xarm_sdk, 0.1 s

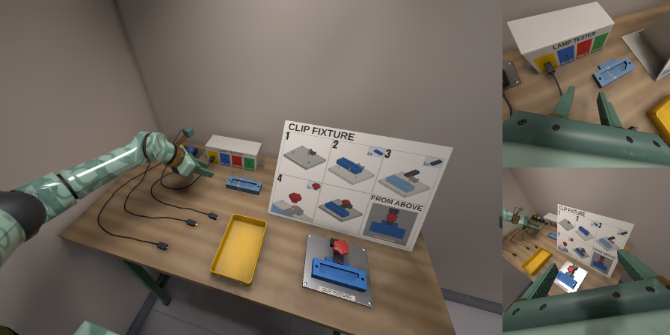R 391 -300 359, 69 48 -54, 61 -78 9, 110. L 587 314 83, 50 -42 -76, -66 -75 -1, 42. Base. Head 16 43. Camera 129 23 581, 70 20 -68, 27 -96 0
right.set_servo_cartesian([390.7, -300.1, 359.0, 170.4, -56.9, 46.1])
right.set_gripper_position(850)
left.set_servo_cartesian([587.1, 314.1, 82.9, -179.1, -40.9, -41.6])
left.set_gripper_position(324)
base.move(0.0, 0.0, 0.0)
head.move(15.9, 43.1)

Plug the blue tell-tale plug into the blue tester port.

right.set_servo_cartesian([390.8, -300.2, 359.0, 170.4, -56.9, 46.1])
left.set_servo_cartesian([564.3, 305.0, 79.5, -179.7, -40.7, -51.2])
